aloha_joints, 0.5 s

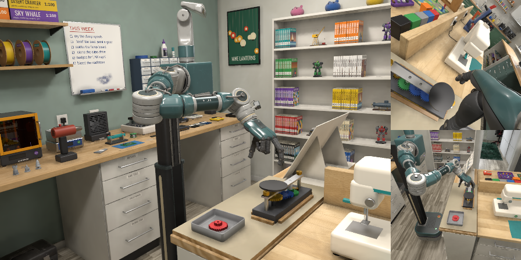R joints 70 60 -80 122 44 -76 71, 514 -179 213, -1 0 -100, 100 -9 -1, 96, tips 15 -12 123, 24 105 124, 7 106 125, -10 40 65, -21 39 60. Torso joints 838. Base. Camera 990 -1192 550, -59 78 -20, 80 60 -5
[1.228, 1.051, -1.395, 2.130, 0.764, -1.323, 1.238, 1.00, 0.015, -0.012, 0.123, 0.024, 0.105, 0.124, 0.007, 0.106, 0.125, -0.010, 0.040, 0.065, -0.021, 0.039, 0.060, 0.838, 0.000, 0.000, 0.000]

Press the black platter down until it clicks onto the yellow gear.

done
